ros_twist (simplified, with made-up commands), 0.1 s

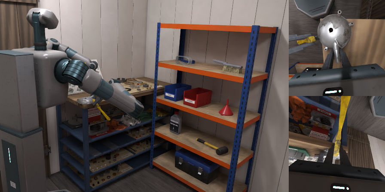R 570 66 872, 3 71 -70, -100 4 0, 21. L 647 159 887, 0 1 -100, 12 99 1, 26. Base. Camera -823 -1152 1470, 84 47 -28, 50 -86 4

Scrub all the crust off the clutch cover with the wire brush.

right_twist: {linear: {x: 0.003, y: 0.126, z: 0.115}, angular: {x: 0.00, y: 0.00, z: 0.00}}
right_gripper: {position: 0.000}
left_twist: {linear: {x: 0.009, y: 0.016, z: 0.000}, angular: {x: -0.01, y: 0.01, z: 0.19}}
left_gripper: {position: 0.001}
cmd_vel: {linear: {x: 0.000, y: 0.000}, angular: {z: 0.00}}
